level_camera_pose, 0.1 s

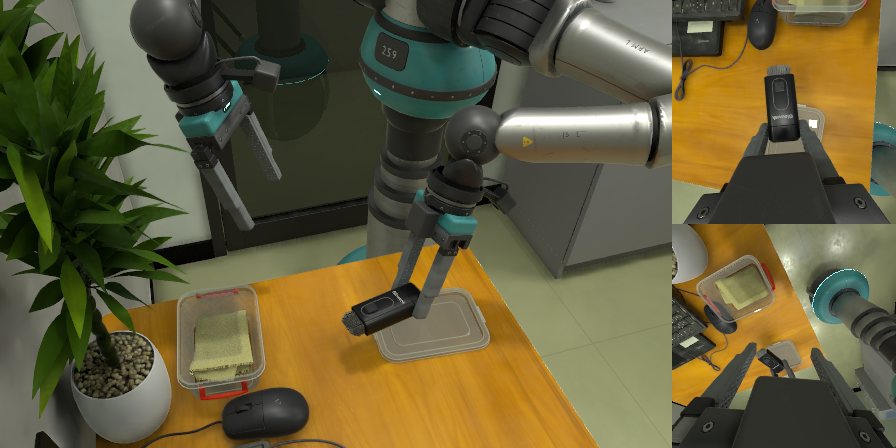R -94 474 575, 33 94 -3, 30 -7 95, 80. L 100 603 521, -27 92 -28, -43 14 89, 43. Camera 1440, 0 67 74, 100 0 0
R476619394533594497530493595080 L525651380473592472457514589043

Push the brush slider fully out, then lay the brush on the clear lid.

R476618394533594497529493596080 L534656382467592481469508595033
